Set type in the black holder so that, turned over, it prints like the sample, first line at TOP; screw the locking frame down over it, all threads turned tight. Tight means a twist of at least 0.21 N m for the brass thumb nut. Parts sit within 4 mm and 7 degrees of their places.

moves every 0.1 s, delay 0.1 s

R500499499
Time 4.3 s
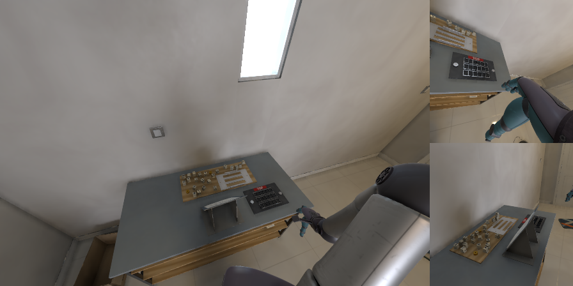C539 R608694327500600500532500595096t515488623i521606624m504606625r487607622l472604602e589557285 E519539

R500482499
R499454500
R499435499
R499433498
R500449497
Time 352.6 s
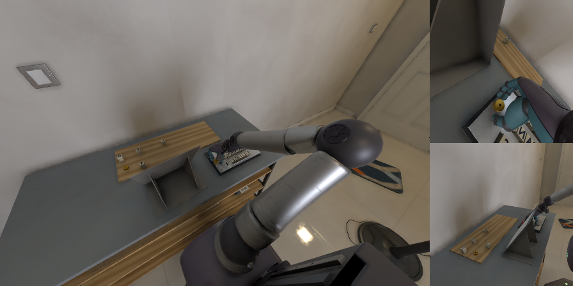C544 R501655375500600500415500553039t514519624i524574625m506573625r490541562l478539556e573558304 E469544

R500499500500493500500i500498500r500500502l501500502
Rr500500502
Rl500500502
hold
R499500499t500504500i500496500m500496500
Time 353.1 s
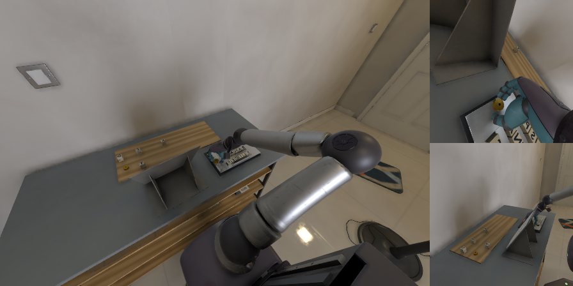C544 R502655375500600500410500543037t515521624i524572625m506573625r490540566l478539559e575561305 E469544

R498500499
R498501499t500504500i500496500m500496500
Rt500504500i500496500m500496500
R499501499500501500500i500496500m500496500
R500501499500502500500t500504500i500496500m500496500
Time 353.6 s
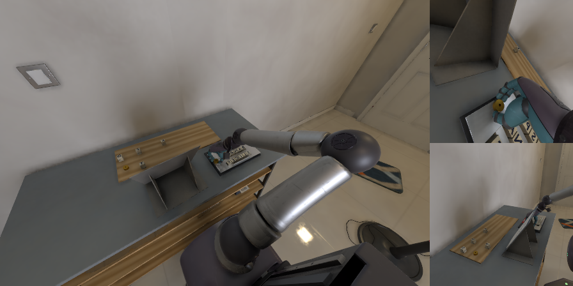C544 R501655375500600500410500544026t515526624i524566625m506566625r490540566l478539559e575561305 E469544

Rt500504500i500496500m500496500
R500501500500503500500t500505500i500498500m500495500
R500501500500505500500t500501500i500499500m501500500
R500501499500508500500t501513497i499494498m500495498r500500499l501501499
R500501499500512500500t503525491i498488496m500490495r500500497l501501497
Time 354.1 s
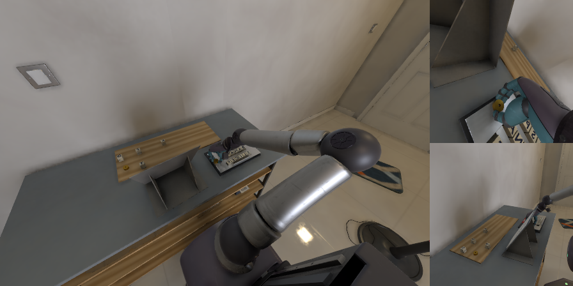C544 R501655375500600500413500549022t515527625i524564625m506564625r490540566l478539559e573558305 E469544

R500501499500517500500t504534486i497484494m499485493
R499501499500521500500t505532487m499485493r500500497
R499501500501523500500t506532487i497483494m499484493r500500497l500500498
R499501500501523500500t509532487r500500497l500500498
R500501500501522500500i498485495r500500497l500501498
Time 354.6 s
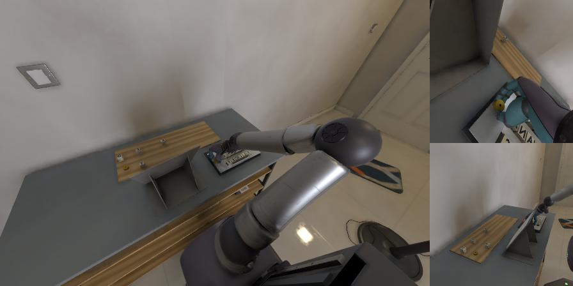C544 R501655375500600500429500571018t508530624i523561625m507563625r490540561l479540555e561548302 E469544

R501501501500520500500t513532487r500500497l501501498
R501500501500517500500t515533486i498487495m498483492l500501498
R501500501500514500500t516533486r500501497l500501498
R501500501500510500500
R501500500500507500500t518533486l500501498
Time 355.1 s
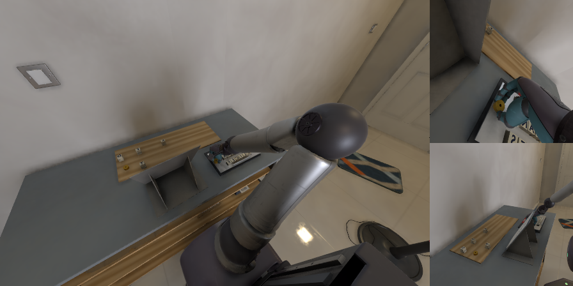C544 R501655375500600500447500585017t506530623i525560624m505563625r490541557l478541552e548540300 E469544

Rt519533485r499501499
R500500500
Rt519533486i496485495r500502499
hold
hold
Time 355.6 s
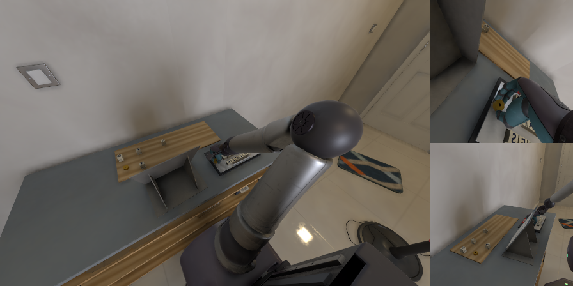C544 R501655375500600500449500586017t517530624i525560625m504562625r490543556l478542551e546540299 E469544

R500500500t507526490i497489496m501488495
R500500500500501500500t500509498i499496499m500496499
R500499500t497499500i500501500m500501500r500499500
R500499500500500500500t497497500i500504500m500503500
R500499499500495500500t498496500i500505500m500505500
R501499498500486500500t499492500i500511500m501510500r500500503l500498504
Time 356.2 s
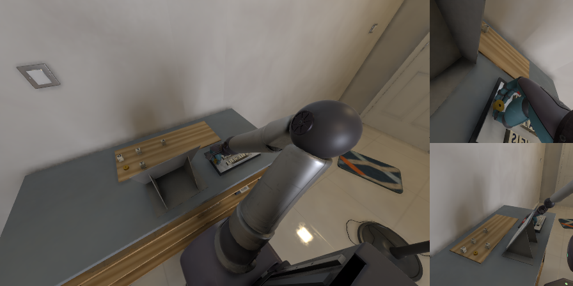C544 R501655375500600500448500586024t515526624i525564625m505566625r490542556l478542551e547540299 E469544

R501500498500472500500i499509500m501508500r500499504l500499503
R501499499500458500500t500496500i499506500m501504500r500498507l501498506
R501499501500448501500t501500500m501500500l500499503
R502499501500443501500t500501500r499499504l500500503
R502499501500441501500l500500502
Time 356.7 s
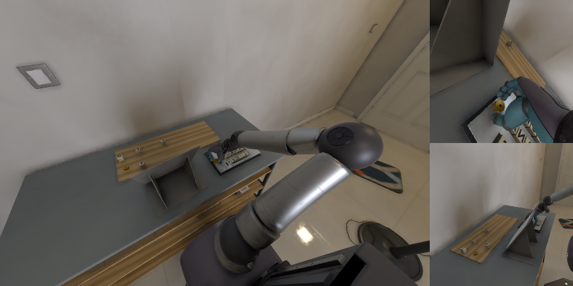C544 R501655375501600499410501543037t515521624i524572625m506573625r490540563l478540557e575561306 E469544

R502499500500440501500r500500502
R500500500500441500500
R500500499500444500500r500500502l500500501e498547547
R499500499500455500500
R499500499499468500500
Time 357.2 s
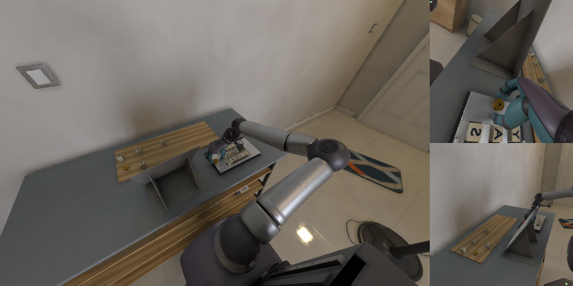C544 R502655375500600501407500464037t515521624i524572625m506572625r490540566l478540559e581584322 E469544

R499499499499482500500
R499499499l501499501
hold
hold
hold
R499500499t500505500i500496500m500495500
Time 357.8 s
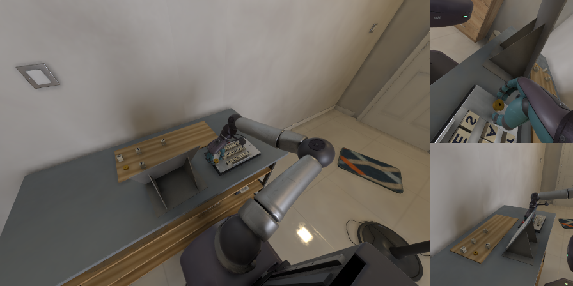C544 R501655375500600499414499450037t515521624i524572625m506572625r490540567l479539560e580586327 E469544

hold
R499501498t500505500i500496500
Rt500505500i500496500m500495500
R500501499500501500500i500496500
R500501499500502500500t500505500i500496500m500495500
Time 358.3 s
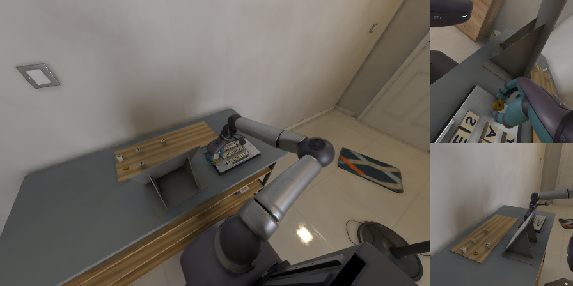C544 R501655375500600500414500450024t515526625i524566625m506566625r490540567l479539560e579586327 E469544

R500501499500503500500t500506500i500496500m500501500
R500502499500504500500i499495500m500501500
R500502499500507500500t501509498i499497499m500495498r500501499
R499502499500511500500t503524492i498490497m500486495r500500497l500500498
R499502499500517500500t505537483i497482493m499481492l501500497
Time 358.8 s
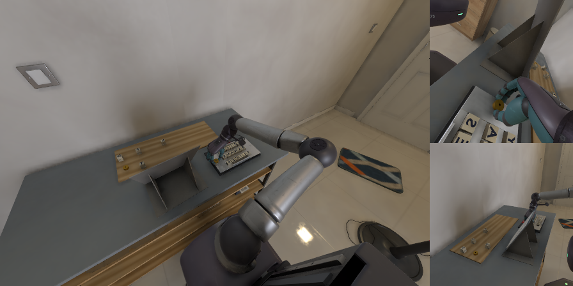C544 R501655375500600500410500457020t514529625i524563625m506565625r490540566l479539559e580585325 E469544

R499501499500522500500t507540480i497480492m499480491r500500497
R499501499500525501500t507541479i496479491m499479490r500500497l501501497
R499501500501526501500t509540479i496481492r500500497
R499501500501525500500t511540479r500500497l500500498
R499501500500524500500r500500497l500500498
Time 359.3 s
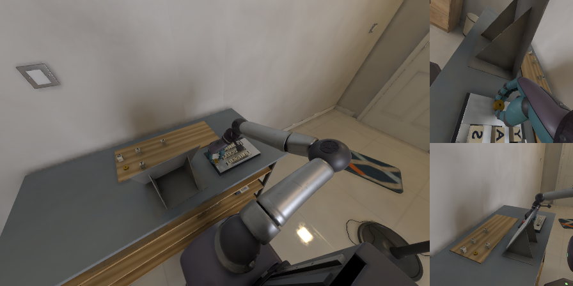C544 R501655375500600500401500488017t509531624i525561625m510564625r490540561l479540555e582579317 E469544

R499501500500521500500t514541480m495478490l500500498
R500501500500517500500t516541480r500501497l500501498
R500500500500513500500
R499500500500509500500t518541479i496482492m503483492l500501498
Rt518540479i495479491m504488494r500501499
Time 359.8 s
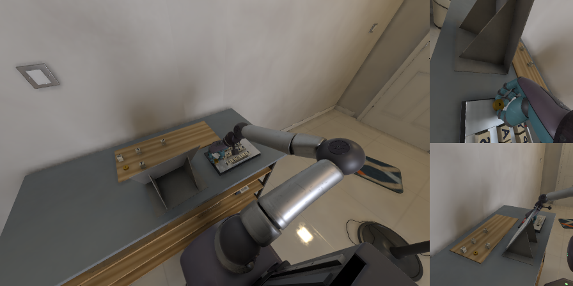C544 R501655375500600500401500511012t508533623i526562625m502558624r490541557l478540552e582573312 E469544

hold
hold
Rt513530487i494482493m500490495r500501499l500501500
R498499496t505511497i498494498m500496498r499500500
R498498496t500499500i500501500m500501500r500499500l500499500
R499496496t501497500i501503500m501503500l500499500
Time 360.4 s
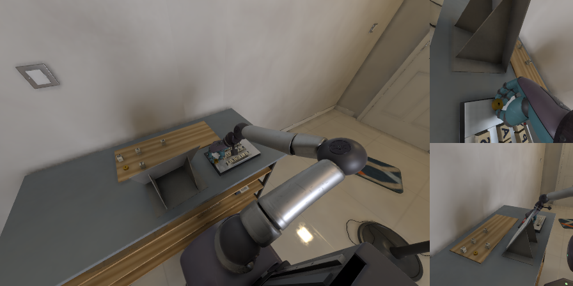C544 R501655375500600500401500513015t509531624i527563625m504559624r490541557l478541551e581572311 E469544

R499491497t501496500i501505500m500505500
R499485497t504488500i500514500m501515500r500500502l500500503
R499476498t506487500i498509500m502516500r500501505l501499503
R499470499500501499500t505491500i497505500m502510500r500500505l501499506
R494475503499502499500t503499500i497500500m501502500e493489498
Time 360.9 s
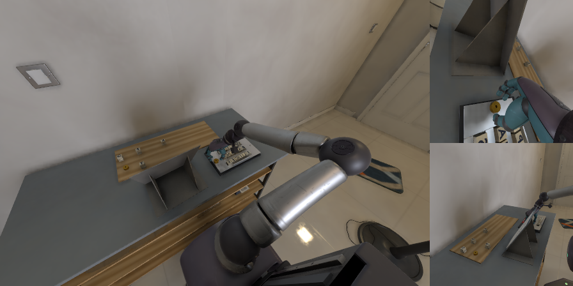C544 R501648375500600500401500514044t514517624i526575625m506577625r490541561l478540555e581569309 E469544

R487485507498503497500r500500502l500500504e486489509
R472493514495506495500m500498501r500500502e472486525
R456494520492511492500e454479536
R437493522489516490500r500500502l501500501
R424491521488520490500r500500502
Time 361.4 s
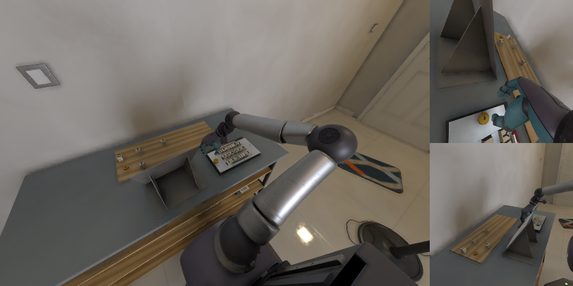C544 R488644381507599491403510524041t515519624i524574625m506574626r490540564l478540559e567562319 E469544

R415491515489523491500
R412491508490525493500
R412493500493525495500
R413494493495526497500e429486512
R414497487499526499500e432486503
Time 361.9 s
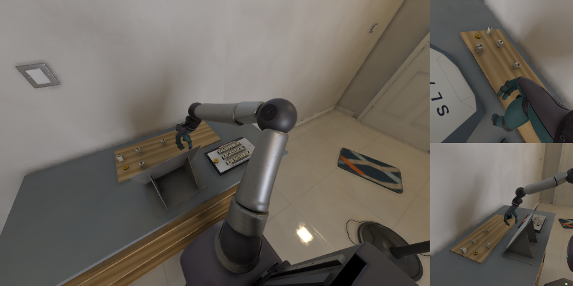C544 R453640383511596473419525553041t515519624i524574625m506574626r490540565l479539559e534554331 E469544

R414499483502527501500e431486495
R415502479506526501500e427486486
R416504477508526501500
R417506475511526501500
R419508474512526500500
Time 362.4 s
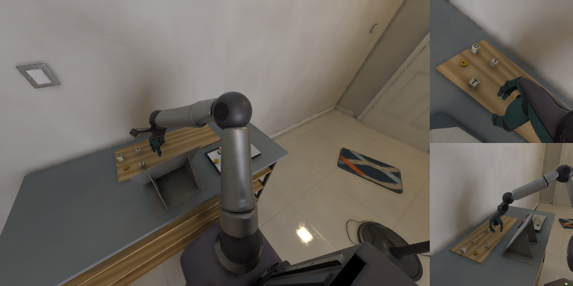C544 R417642376501597476445520581041t515519624i524574625m506574626r490540565l479539559e504549326 E469544

R420510474514525499500
R422513475515524498500e416519470
R430514478514521497500
R442513482513518497500
R461510488509512498500
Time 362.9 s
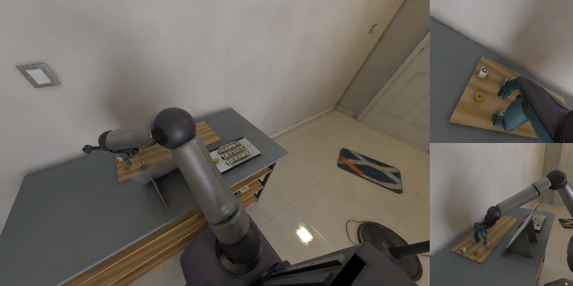C544 R386647367499600495474505597041t515519624i524574625m506574626r490540565l479539559e471556315 E469544

R477507492506507499500
R490503497
hold
R500500500500501500500
R501500499
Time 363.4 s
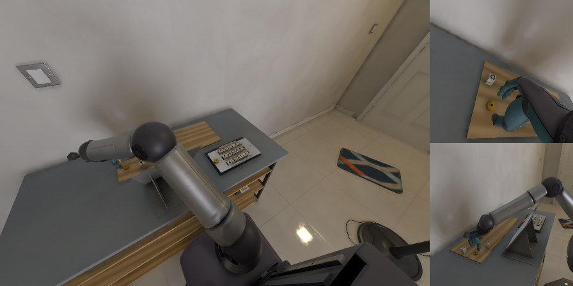C544 R379649365500600500481500598041t515519624i524574625m506574626r490540565l479539559e464560312 E469544

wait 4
R502499500
R502499501
hold
hold
R502499500
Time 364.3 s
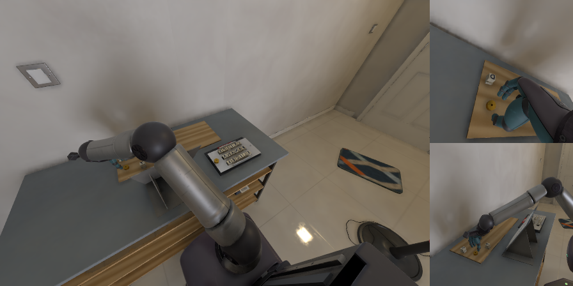C544 R380649366500600500481500598041t515519624i524574625m506574626r490540565l479539559e464560312 E469544

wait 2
R500507502t500502501i500498501m500499500
R498516503t500505500i500498500m500497499
R497524504t500502500m500499500
R497524503501500500500
R499520502
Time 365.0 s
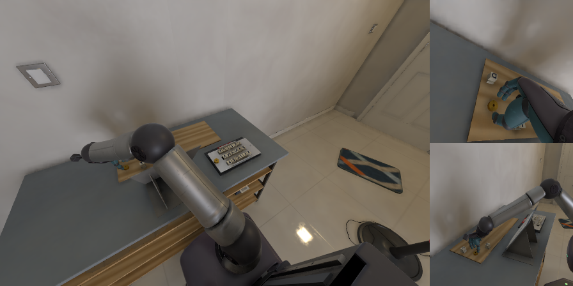C544 R379654367500600499481501598036t515522624i524572625m506572625r490540565l479539559e461563313 E469544

R500513501t500499500
hold
hold
hold
hold
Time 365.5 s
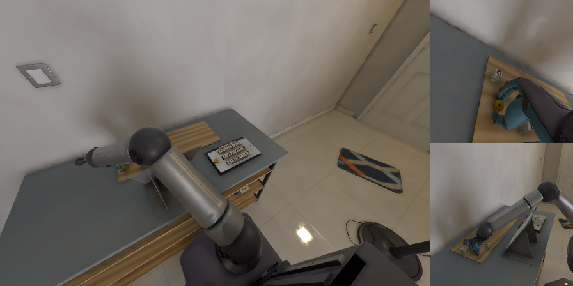C544 R378659367500600500481500598037t515521624i524572625m506573626r490540565l479539559e460565313 E469544

R501499500500499500500t500504500i500496500m500494500
R501500500500498500500
R501500500500497500500t500504500i500496500
R502500500500497500500t500504500i500496500m500494499
R502499500500497500500i500496500m500494499
R502500499500496500500t500503500i500496500m500495500
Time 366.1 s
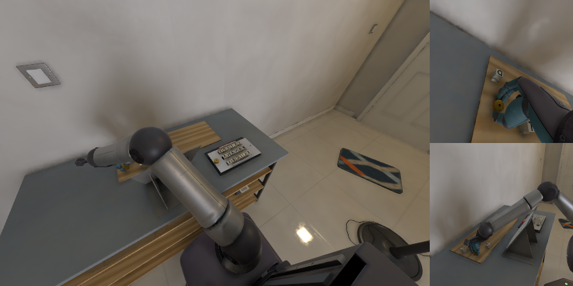C544 R379659367500600500478500597024t515526624i524566625m506564625r490540565l479539559e461565314 E469544

R501500499500496501500t500499500i500496500m500501500
R501500499500496501500i500496500m500501500
R501499499500497500500i500496500
R501499500500497500500t500505499i499499499m500497499
R501497500t500512498i499497499m500494498r500500498l500500498
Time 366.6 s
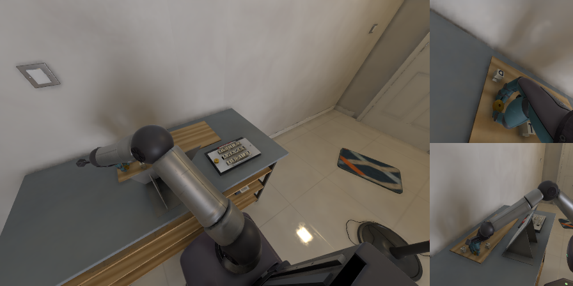C544 R379659367500600500473500596023t515525624i524562625m506564625r490540565l479539559e462564314 E469544

R501495500t501513497i499496498m500493498r500500497
R501490500l500500497
R501484500i499494498m499492497r500500497
R501476500t500511497r500500497l501500498
R502469500500499500500t500512497l501501498e511490501
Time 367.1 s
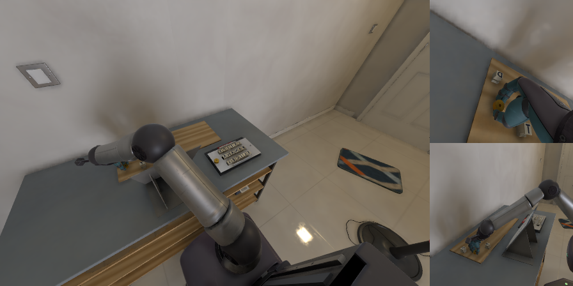C544 R378655367500600500472500596020t515528624i523562625m506563625r491540561l479540556e463562314 E469544

R508468501500498500500r499500497l500501498e516486502
R516470503500495500500l500500498
R530474506500490500500t501513497r500501497l500500498
R545478510500485500500r500501498l500501498
R562483514500480500500t501514496l500501498
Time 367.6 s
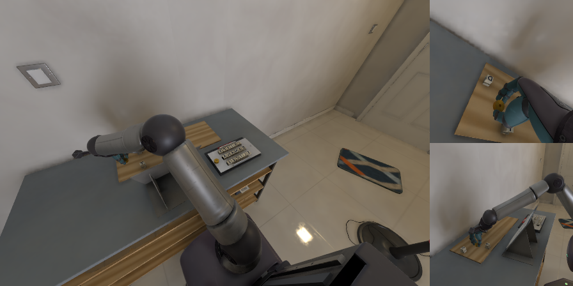C544 R387644369500600501462500593020t515528624i523562625m506563625r490541557l479541553e474554315 E469544

R573488516499477500500t501515496i499494498m500492497r500501499
R579493518499475500500t501516496m500491497l500501499
R580497518500474500500i499493498r500501499
R579499518500474500500r499501499e574490513
R579500518500474501500t500516495m500491496r499501499e575497514
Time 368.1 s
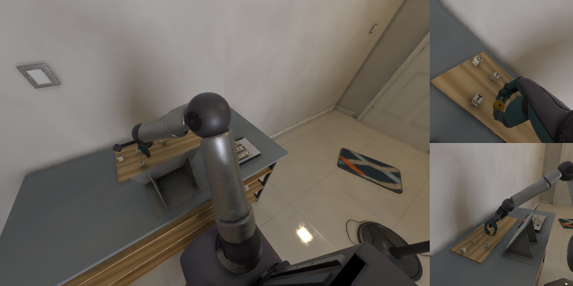C544 R418641376501600500433500574019t515528624i523562625m506563625r490542556l478542551e503543318 E469544

R579500518499474501500e577504515
R579499519500474501500e579511516
R579499519500473500500e585521518
R580498518500472501500e589531518
R582498519499472501500e588540515
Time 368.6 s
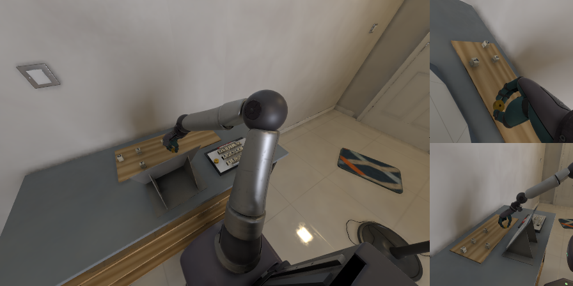C544 R450642384501600501410500543019t515528624i523561625m506563625r490543556l478542551e536548324 E469544

R583498519499472501500e580544511
R583499519499472500500e570545507
R583499519499472500500
R583500519499473500500
R583500519499473500500
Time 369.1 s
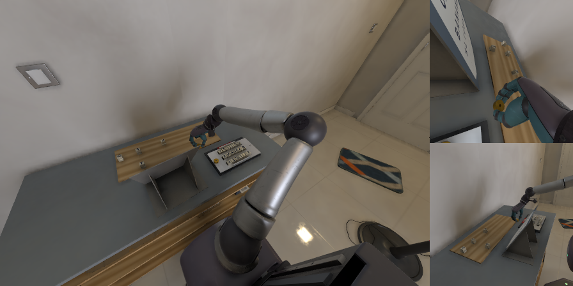C544 R484641392500600501400500505019t515528624i523561625m506563625r490543556l478542551e564565326 E469544

R583501519499472500500
R583502519499472500500
R583505519499472500500
R583507518499472499500
R582510518499473499500
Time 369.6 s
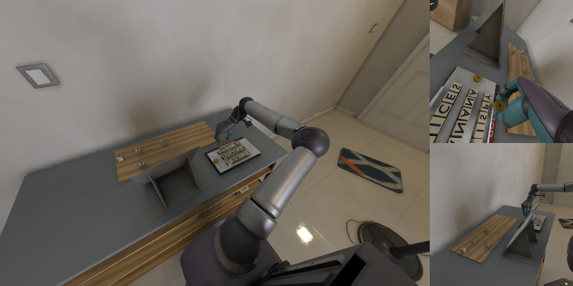C544 R519642400499600501406499466019t515528624i523561625m506563625r490543556l478542551e572580330 E469544

R580512517499473499500e495534525
R571513515499476499500i499494499m499490496e492533526
R560513512499480499500
R543510508499485498500
R527507505499490498500
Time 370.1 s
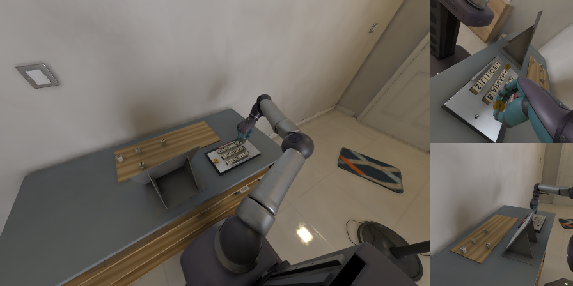C544 R547647406498600501422499438019t515528624i523562625m505563625r490543556l478542551e570592339 E469544

R514506502
R505506500499498499500
R502506499
R500504499
R500503499
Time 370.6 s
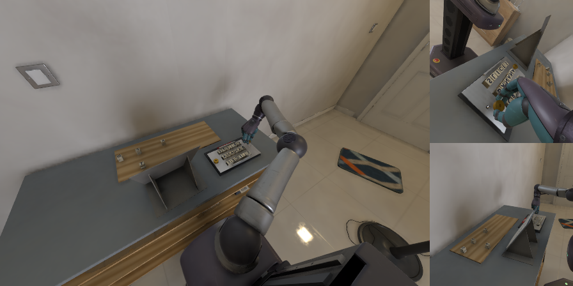C544 R550650407499600500425500434019t515528624i523562625m505563625r490543556l478542551e569594341 E469544

hold
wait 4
R499499499
R498499498
hold
hold
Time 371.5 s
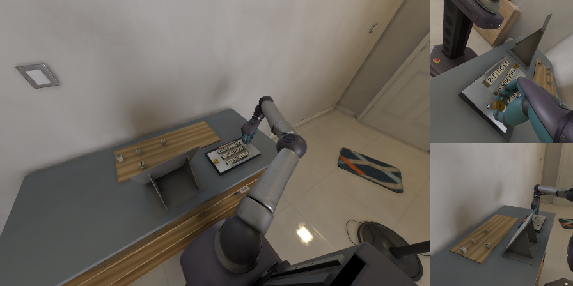C544 R550650407500600500425500434019t515528624i523562625m505563625r490543556l478542551e569594341 E469544

hold
R503500497
R506501495499500501500
R509503494
R509504494
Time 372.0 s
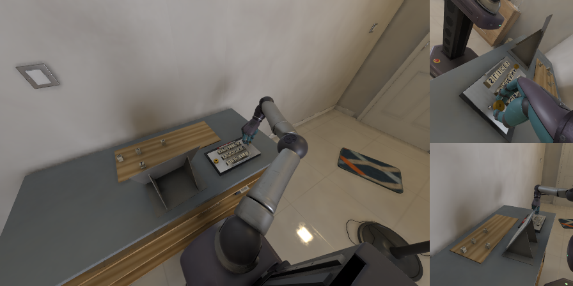C544 R552651406499600499425499434019t515528624i523562625m505563625r490543556l478542551e570595340 E469544

R507504495499500500500
R504504496
R502504498
R501504499
R500503499
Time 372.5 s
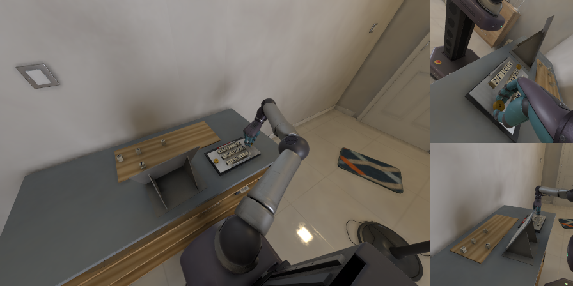C544 R554653405499600498425498434019t515528624i523562625m505563625r490543556l478542551e571596340 E469544

R499503499
hold
R499502498
R499500498
hold
hold
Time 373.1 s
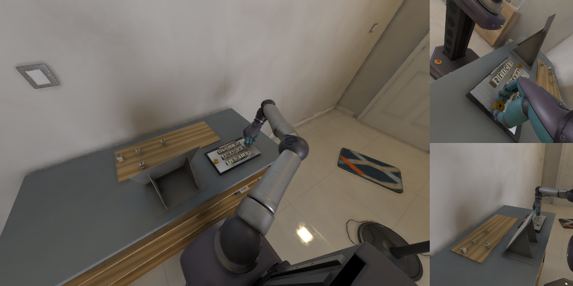C544 R554654405499600498425498434019t515528624i523561625m505562625r490543556l478542551e571596340 E469544

R499500499500507501500
R499500499500516501500
R499500499500532500500
R499500498500547500500e534489461
R499500498500559500500
R499500499501565501500
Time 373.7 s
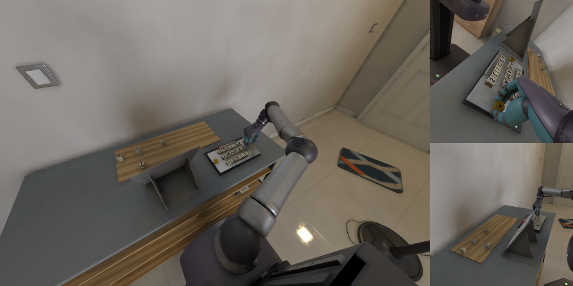C544 R553654405499600499406498467019t514528624i523561625m505562625r490543556l478542551e580592329 E469544

R498500499501567501500
R498500499501568501500
R498500499501568501500
R499500500501568501500
R499500500500567501500
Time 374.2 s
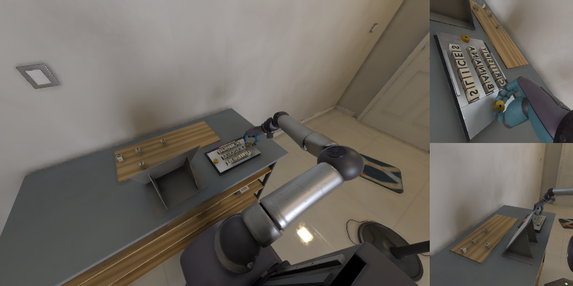C544 R553654406498600500419498558019t513528624i523560625m505562625r490543556l478542551e584573307 E469544

R499501500500566500500
R499501499501558500500
R500500499501549500500
R500501499501542500500e423461518
R500501499501538500500t504516496i500496499
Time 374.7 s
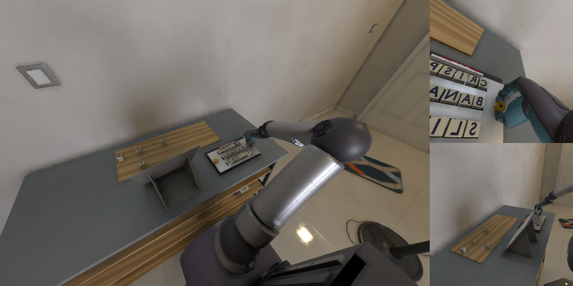C544 R553654406498600502490498599019t512528624i523560625m505563625r490543556l478542551e556548309 E469544

R500500499500535499500e421479522
R500500499500533499500
R500500499500532499500e425494521
R500500499500532499500
R500500499500537499500e431506520
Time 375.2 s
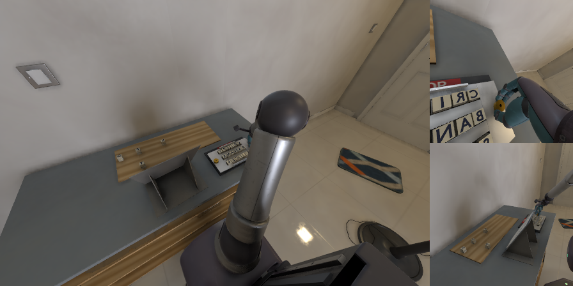C544 R553654406499600502539498592019t514529624i524561625m505563625r490543556l478542551e526542317 E469544

R500500499500541499500
R501500499500547499500t503515496i499494497m500489495
R501500500500554499500
R501500500500561499500e452530530
R501499500500566499500
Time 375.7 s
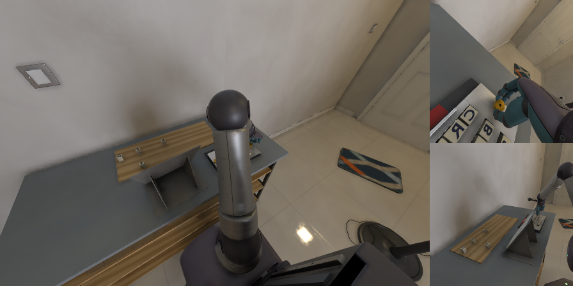C544 R554654406500600502586499550019t516529624i524561625m505563625r490543556l478542551e501550326 E469544

R501499499499567499500
R501500499499568499500
R501500498499567500500
R500500498499567500500
R500500498499567500500
